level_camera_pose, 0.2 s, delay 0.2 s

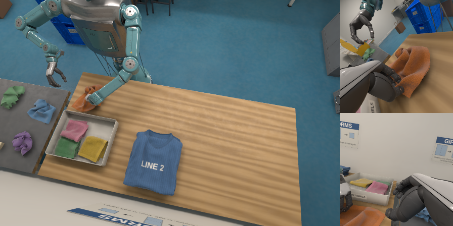R -723 1040 627, 43 76 -49, -40 -32 -86, 39, tips 15 20 124, 21 74 125, 4 75 125. L -529 1164 536, 0 100 0, 91 0 -41, 1, tips 19 -41 122, 26 -57 125, 5 -57 124. Base. Camera 1982, -1 93 37, 100 1 0
R319760407543576451460468414039t500500500i500500500m500500500 L368791384500600500591500459001t500500500i500500500m500500500 B500500500

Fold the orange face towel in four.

R319760407544575451459468414040 L368779385500600500592500460000t500475488i495518492m500508496
